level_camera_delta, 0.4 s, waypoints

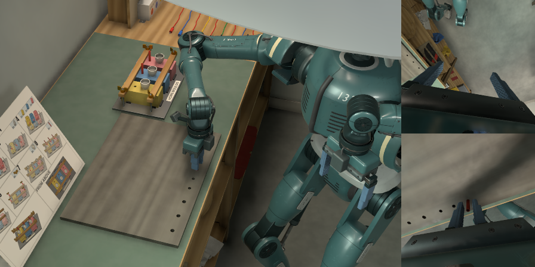R 36 1293 1327, 1 100 0, 42 0 91, 20. L 350 991 954, 0 100 0, 57 0 -82, 110. Base. Camera 1336, 2 66 75, 100 -4 0

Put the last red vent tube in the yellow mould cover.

R500500500500500501486 L500500500 B501500500
